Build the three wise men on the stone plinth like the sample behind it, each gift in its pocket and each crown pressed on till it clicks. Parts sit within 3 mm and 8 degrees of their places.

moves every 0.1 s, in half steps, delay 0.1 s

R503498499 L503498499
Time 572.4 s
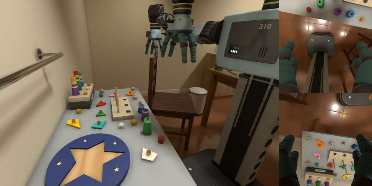C522 R523526463500600500539500408112t519434631i519566631m481566631r481434631e573499514 L535518380500600500461500592112t519566631i519434631m481434631r481566631e581474319

hold
R501500498499504502500
R499504495497510501500
R495508492495518501500
R491512488493528500500e497510498
R486516485492536502500e495516497
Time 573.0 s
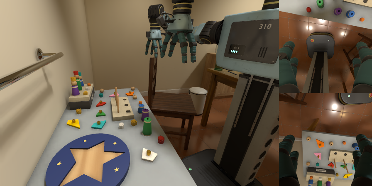C522 R523527463500600499535499406112t519434631i519566631m481566631r481434631e573499514 L535518380500600500461500592112t519566631i519434631m481434631r481566631e581474320

R482520480489546503500e493518496
R479522473485554503500e492522493
R477526468483560501500e493522496
R473530463479566499500e487524490
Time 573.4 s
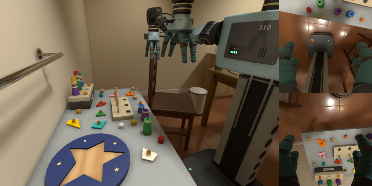C522 R520530460498600495517495402112t519434631i519566631m481566631r481434631e572502514 L535518380500600500461500592112t519566631i519434631m481434631r481566631e581474320

R470532457479572497500e486524492
R467532450477576496500e483524490
R466534443476580493500e479528488
R466534436475582492500e475530483
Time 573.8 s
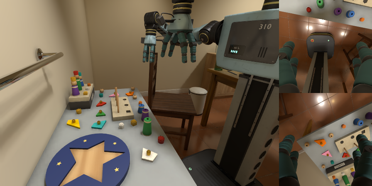C522 R514535453495599484475483405112t519434631i519566631m481566631r481434631e570505512 L535518380500600500461500592112t519566631i519434631m481434631r481566631e581474320

R465532430474584489500e470528480
R464530423472586488500e468522479
R464528419473586486500e463520476
R465526417472586484500e463516476
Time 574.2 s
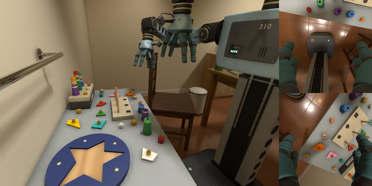C522 R508541443491596474435475428112t519434631i519566631m481566631r481434631e565509509 L535518380500600500461500592112t519566631i519434631m481434631r481566631e581474320

R468524416472584484500e461512472
R468522416475582483500e457504470
R471520420475580483500e461494475
R472516425477576484500e461486475
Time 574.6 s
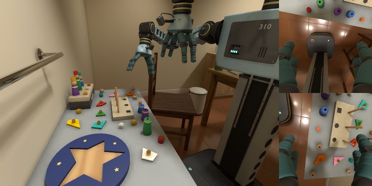C522 R503545430486593466408475469112t519434631i519566631m481566631r481434631e559511505 L535518380500600500461500592112t519566631i519434631m481434631r481566631e581474320

R472514433479574485500e463480476
R474512443479570485500e467476478
R473510451480568486500e470472480
R475510460482564487500e473470482
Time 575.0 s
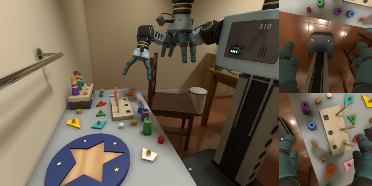C522 R497548419479591463402482512112t519434631i519566631m481566631r481434631e553509501 L535518380500600500461500592112t519566631i519434631m481434631r481566631e581474320

R475508467483560490500e477468484
R477506477484556491500e480468486
R477504484485550494500e484468488
R480504491487546495500e487472490
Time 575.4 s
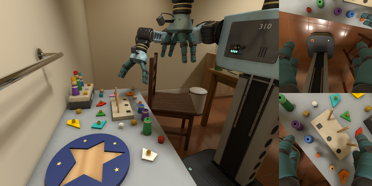C522 R493550413473589463411492545112t519434631i519566631m481566631r481434631e549504498 L535518380500600500461500592112t519566631i519434631m481434631r481566631e581474320

R481502496489540496500e489474491
R485502498490532497500e492482493
R488500500493526496500e492486493
R492500502497518498500e494490494
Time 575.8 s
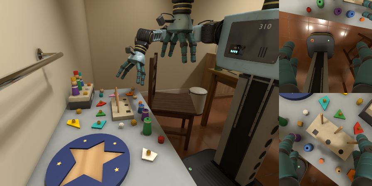C522 R489550412467587464424498565112t519434631i519566631m481566631r481434631e547500497 L535518380500600500461500592112t519566631i519434631m481434631r481566631e581474320

R495500501498512499500
hold
R501498498
hold
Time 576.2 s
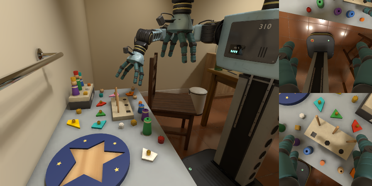C522 R488551412465587465430500571112t519434631i519566631m481566631r481434631e547498497 L535518380500600500461500592112t519566631i519434631m481434631r481566631e581474320

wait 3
R505498499
R505496499
hold
hold
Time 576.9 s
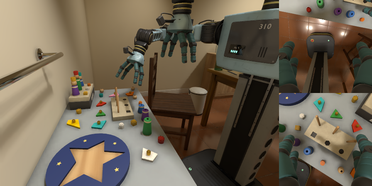C522 R488551412465587465430500571112t519434631i519566631m481566631r481434631e547498497 L535518380500600500461500592112t519566631i519434631m481434631r481566631e581474320

hold
hold
B501504500
B504516500
B508531500
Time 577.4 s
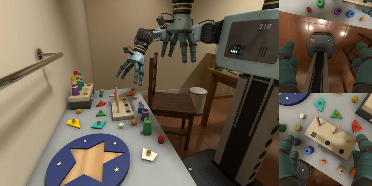C522 R488550412465587465430500571112t519434631i519566631m481566631r481434631e547498497 L535518380500600500461500592112t519566631i519434631m481434631r481566631e581474319

B512545500
B514554500
L504500493 B514557500
B513553499
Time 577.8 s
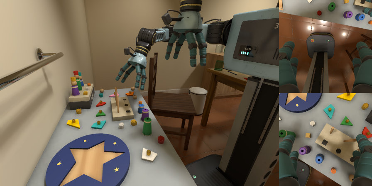C522 R490550395465587465430500571112t519434631i519566631m481566631r481434631e549498479 L537518362500600500461500592112t519566631i519434631m481434631r481566631e583474301

B511545499
B508532500
B504516500
hold
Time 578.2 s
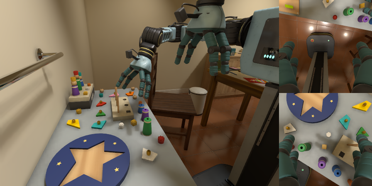C522 R494550375465587466430500571112t519434631i519566631m481566631r481434631e553498460 L540518342500600500462500592112t519566631i519434631m481434631r481566631e586474283

hold
hold
hold
hold
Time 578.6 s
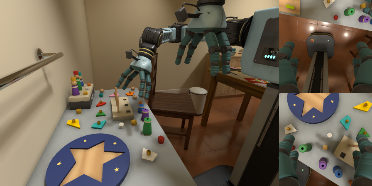C522 R494550376465587465430500571112t519434631i519566631m481566631r481434631e553498460 L540518343500600500462500592112t519566631i519434631m481434631r481566631e586474282

hold
hold
hold
R503472499t500508500i500492500m500492500r500508500 L508498475
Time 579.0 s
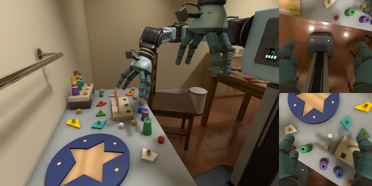C522 R494550375465587465430500571112t519434631i519566631m481566631r481434631e553498459 L540518342500600500462500592112t519566631i519434631m481434631r481566631e586474282

R501446498t500512500i500488500m500488500r500512500 L513498443
R497420494t500511500i500489500m500489500r500511500 L520500403
R489408491t500511499i500489499m500489499r500511499 L526500378
R471398485t500511500i500489500m500489500r500511500 L528500370
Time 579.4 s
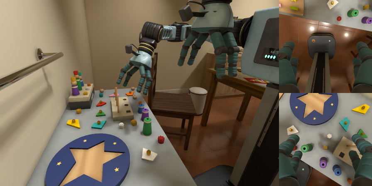C522 R493544375465587465430500571095t519445631i519556632m481556632r481444632e553497459 L541518336500600500462500592112t519566631i519434631m481434631r481566631e588474276

R455390478t500511500i500489500m500489500r500511500 L528500375
R442384473t500512500i500488500m500488500r500512500 L524498393
R437386470t500512500i500489500m500489500r500511500e458464438 L519498413
R445412472t500512500i500489500m500489500r500511500e463468441 L512498444
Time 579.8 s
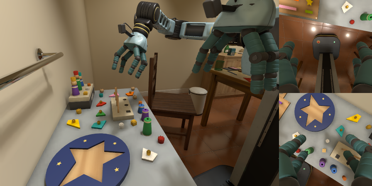C522 R488530373465587465430500571073t519456631i519546631m481546631r481454631e548494454 L545518318500600500462499592112t519566631i519434631m481434631r481566631e597476261

R456450476t500512500i500488500m500488500r500512500e474478454
R481514489t500505500i500488500m500488500r500512500e488504481
R504572500t500505500i500495500m500495500r500505500e506522513
R523612509t500504500i500494500m500494500r500506500
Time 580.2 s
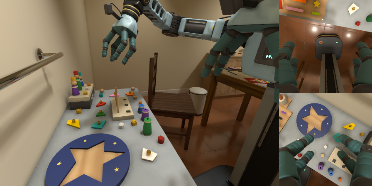C522 R480517368465587465430500571046t519470631i519533631m481533631r481467631e543490446 L546518309500600500462500592112t519566631i519434631m481434631r481566631e600477257

R534628513t500504499i500496499m500496499r500504499
R540632514t500507498i500489497m500489497r500511497
R542634515t500501500i500498500m500498500r500502500
R542634515
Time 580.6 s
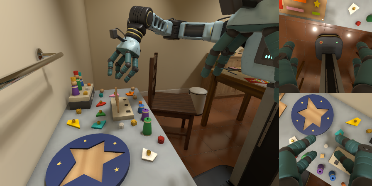C522 R483537370464587465430500571032t519476630i519525631m481525631r481475631e546495451 L546518309500600500462500592112t519566631i519434631m481434631r481566631e600477257

R542632515t500497501
R542626515e517526519
R539616513m500501500r500499500
R532598512
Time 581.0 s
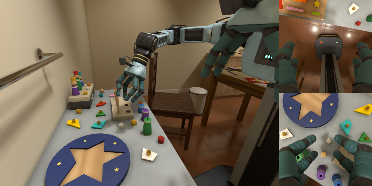C522 R489558372464587465430500571033t519475631i519524631m481524631r481476631e549501456 L546518309500600500462500592112t519566631i519434631m481434631r481566631e600477257

R527578509
R518548506
R511524504
hold
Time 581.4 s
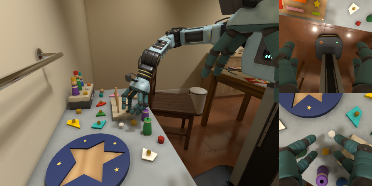C522 R493572374465587465430500571033t519475631i519524631m481525631r481475631e551504457 L546518309500600500462500592112t519566631i519434631m481434631r481566631e600477257

hold
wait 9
L505498499
hold
hold
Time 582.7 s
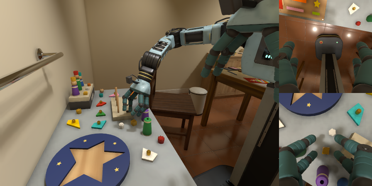C522 R493573374465587465430500571033t519475631i519524631m481525631r481475631e551504457 L546518309500600500462500592112t519566631i519434631m481434631r481566631e600477257

hold
hold
R501516498500502500500
R499534497
R499550497
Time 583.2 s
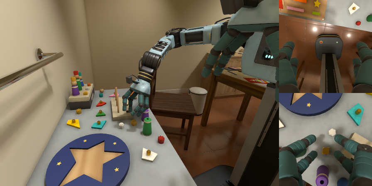C522 R493573374465587465430500571033t519475631i519524631m481525631r481475631e551505457 L547518309500600500462500592112t519566631i519434631m481434631r481566631e600477257

R501554498499502502500
R503548499
R503538499
R503522499
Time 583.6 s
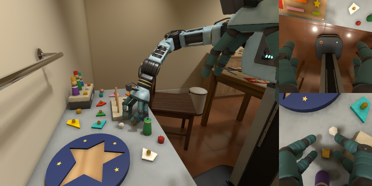C522 R493581374464587465431500572033t519475631i519524631m481525631r481475631e550507455 L546518309500600500462500592112t519566631i519434631m481434631r481566631e600477257

R503510499500500500500
hold
hold
hold
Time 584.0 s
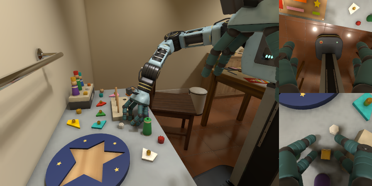C522 R493584374464587465431500572033t519475631i519524631m481525631r481475631e550509454 L547518309500600500462500592112t519566631i519434631m481434631r481566631e600477257

Rm500496500r500504500
Rm500497501r500503501
hold
Rm500497501r500503501
hold
Rm500497501r500503501
Rm500497501r500503501
Rm500496500r500504500
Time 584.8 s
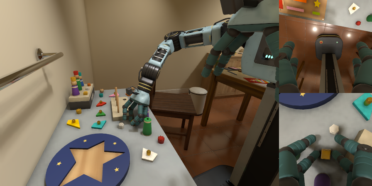C522 R493584374464587465431500572033t519475631i519524631m481520633r481480633e550509454 L547518309500600500462500592112t519566631i519434631m481434631r481566631e600477257

Rm500495500r500505500
Rm500495499r500505499
Rm500495499r500505499
Rm500494499r500506499
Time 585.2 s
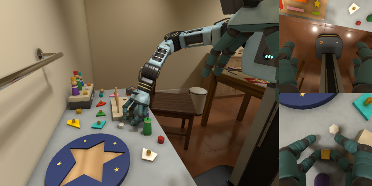C522 R493584374464587465431500572033t519475631i519524631m481517633r481483633e550509454 L547518309500600500462500592112t519566631i519434631m481434631r481566631e600477257

hold
hold
R503470499
R502440501500502500500r500505498
R496404511499508502500
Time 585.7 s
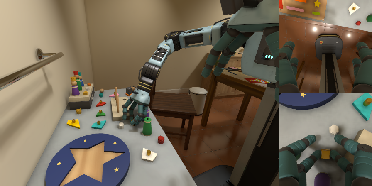C522 R493583374464587465431500572033t519475631i519524631m481516633r481484633e550508454 L547518309500600500462500592112t519566631i519434631m481434631r481566631e600477257

R492386525498518503500
R484394546496530507500
R482416562493540508500
R477442570494548510500
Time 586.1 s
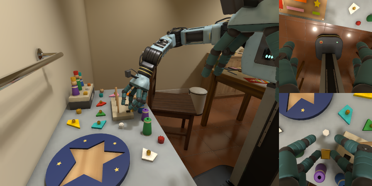C522 R491566379459585468439500579033t519475631i519524631m481516633r481484633e553504459 L547518309500600500462500592112t519566631i519434631m481434631r481566631e600477257

R477462575493550512500
R477484570495546513500
R482508562496540511500
R490544541498528508500
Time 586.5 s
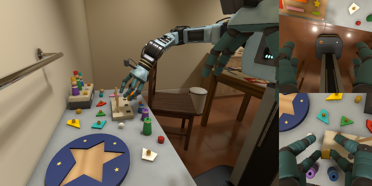C522 R487561390446581477461500592033t519475631i519525631m481516633r481484633e558502465 L547518309500600500462500592112t519566631i519434631m481434631r481566631e600477257

R495572520e491510492
R500580507
R502568501
R503548499
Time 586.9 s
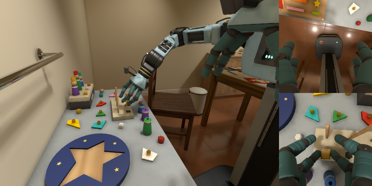C522 R486571394442580482470500595033t519475631i519525631m481516633r481484633e559503465 L546518309500600500462500592112t519566631i519434631m481434631r481566631e600477257

R504532500
R503516499
L504500498
hold
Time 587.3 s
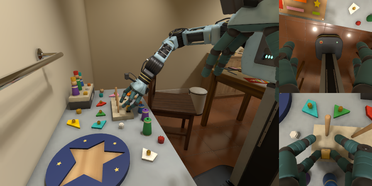C522 R486576394442580482470500595033t519475631i519525631m481516633r481484633e557504463 L547518309500600500462500592112t519566631i519434631m481434631r481566631e600477257

hold
hold
R503502499
R503506499
R503508499
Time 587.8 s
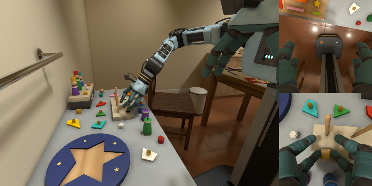C522 R486577394442580482470500595033t519475631i519525631m481516633r481484633e557504463 L547518309500600500462500592112t519566631i519434631m481434631r481566631e601477257

R503508499
R504506500
hold
R504502500
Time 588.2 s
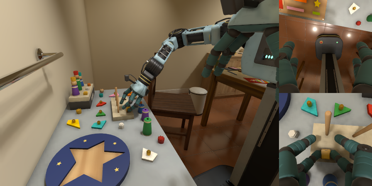C522 R486578394442580482470500595033t519475631i519525631m481516633r481484633e557505463 L547518309500600500462500592112t519566631i519434631m481434631r481566631e601477257

R503502499
R501504498
R498504499
R498504499
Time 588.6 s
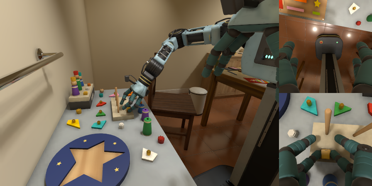C522 R486579394442580482470500595033t519475631i519525631m481516633r481484633e557505463 L547518309500600500462500592112t519566631i519434631m481434631r481566631e601477257

hold
hold
hold
Rm500497499r500503499
Rm500499500r500499500
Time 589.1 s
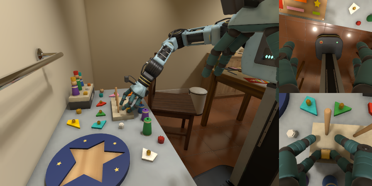C522 R486580394442580482470500595033t519475631i519525631m481516633r481484633e557505463 L547518309500600500462500592112t519566631i519434631m481434631r481566631e601477257

Rt500498500i500502500m500502500r500498500
R503494499t500495500i500505500m500505500r500496500
R503474499t500499500i500502500
R503446499t500502500i500499500m500505499r500496499
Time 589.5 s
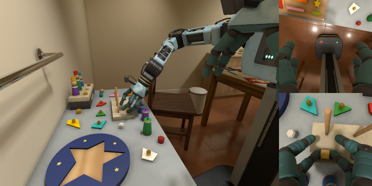C522 R486580394442580482470500595037t519473631i519526631m481518633r481481633e557505463 L547518309500600500462500592112t519566631i519434631m481434631r481566631e601477257

R501412498i500498500m500508499r500492499
R500388496500498500500m500506498r500494499
R498386480501488498500m500504499r500497499
R495398465501478494500m500500499
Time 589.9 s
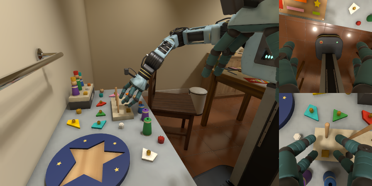C522 R485569394442580482470500595035t519475631i519526631m481525632r481475632e559503465 L547518309500600500462500592112t519566631i519434631m481434631r481566631e601477257

R490424446502468492500
R488450435503460490500
R486476429504456493500
R486498425504456493500e455498455
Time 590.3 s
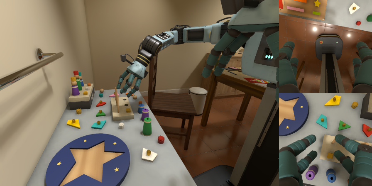C522 R484555388449582475457500590034t519475631i519526631m481526632r481475632e557500463 L547518309500600500462500592112t519566631i519434631m481434631r481566631e601477257

R486520425506456494500
R488540426507456492500
R489564436506460494500
R492582447505466496500
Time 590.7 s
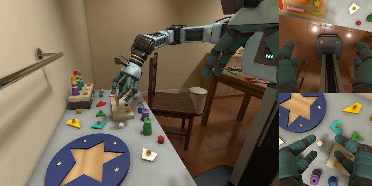C522 R482557376459585466436500577034t519475631i519526631m481525632r481475632e549501455 L547518309500600500462500592112t519566631i519434631m481434631r481566631e600477256

R495584465502478497500
R501572479501488498500
R502548492
hold
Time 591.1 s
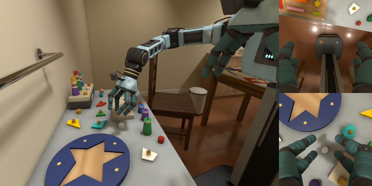C522 R480570368467587462425500566034t519475631i519526631m481525632r481475632e545505448 L547518309500600500462500592112t519566631i519434631m481434631r481566631e601477256

R503508499
hold
hold
hold
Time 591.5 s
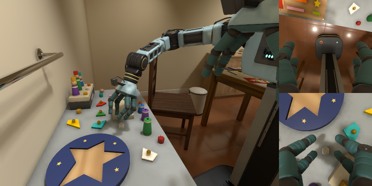C522 R480573368467587462425500566034t519475631i519526631m481525632r481475632e544507448 L547518309500600500462500592112t519566631i519434631m481434631r481566631e601477256

R501516498500496500500
R502534497500494500500
R502550497
R503554499501496503500
R502546501
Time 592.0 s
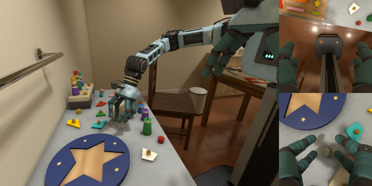C522 R480577368469587462423501564034t519475631i519526631m481525632r481475632e544508446 L547518309500600500462500592112t519566631i519434631m481434631r481566631e601477256

R504534500
R504520500500500500500e497502494
hold
hold
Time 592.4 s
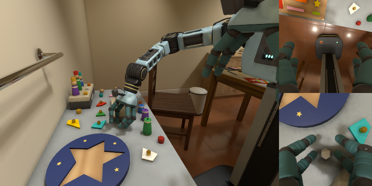C522 R481584368468587461423500563034t519475631i519526631m481525632r481475632e544511445 L547518309500600500462500592112t519566631i519434631m481434631r481566631e601477256

hold
hold
Rm500495500r500504500
Rm500497501r500503501
hold
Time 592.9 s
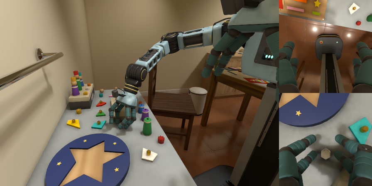C522 R481584368468587461423500563034t519475631i519526631m481525632r481475632e544510445 L547518309500600500462500592112t519566631i519434631m481434631r481566631e601477256

Rm500497501r500503501
hold
Rm500497501r500503501
Rm500496500r500504500
Rm500496500r500504500
Rm500495499r500505499
Rm500495499r500505499
